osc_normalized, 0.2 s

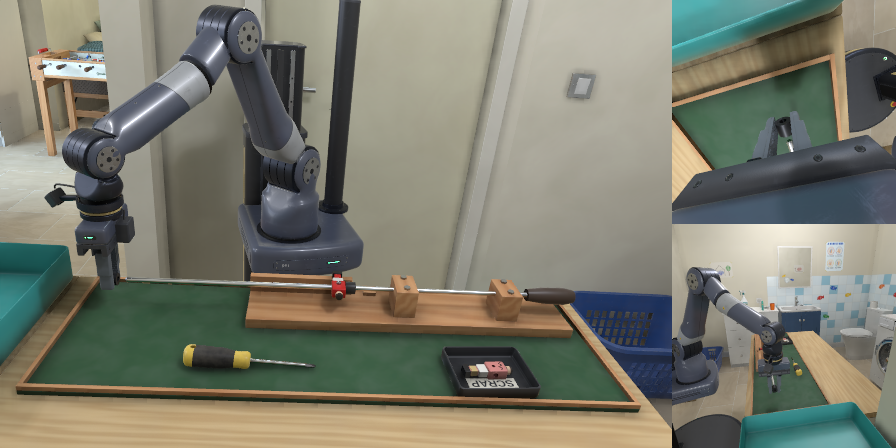R 374 -388 851, -1 0 -100, -97 24 1, 20. Base. Camera 1200 -274 1332, -86 30 -42, 29 95 8

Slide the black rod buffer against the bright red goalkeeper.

[0.003, 0.006, 0.003, 0.000, 0.000, 0.000, 0.99, 0.000, 0.000, 0.000]
